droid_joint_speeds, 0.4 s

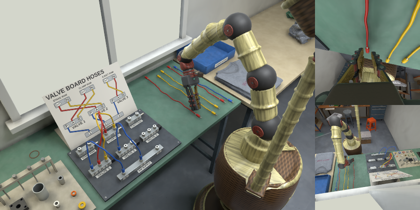R joints 21 25 12 104 10 79 -16, 405 -94 50, -52 39 -76, -28 -92 -28, 22. Torso joints 69. Base. Camera 23 892 1049, 39 -61 -69, -84 -54 -1

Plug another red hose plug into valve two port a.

[0.00, 0.00, 0.01, 0.00, 0.00, -0.01, 0.00, 0.83, 0.000, 0.000, 0.000, 0.000]
